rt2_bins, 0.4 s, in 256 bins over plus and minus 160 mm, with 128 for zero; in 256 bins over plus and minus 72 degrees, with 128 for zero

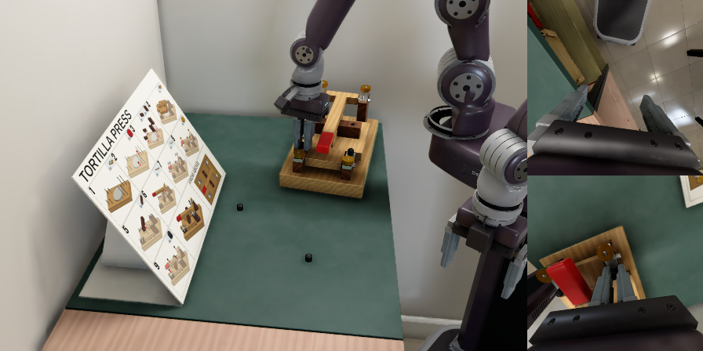R 211 -467 949, 1 -1 -100, 29 -96 1, 13. L 349 16 955, 0 0 -100, 0 100 0, 94. Base. Camera 1078 224 1602, -60 -57 -56, -68 73 -1

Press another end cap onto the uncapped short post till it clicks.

0 128 129 122 128 128 128 255 128 129 128 128 128 128 0 128 128 128
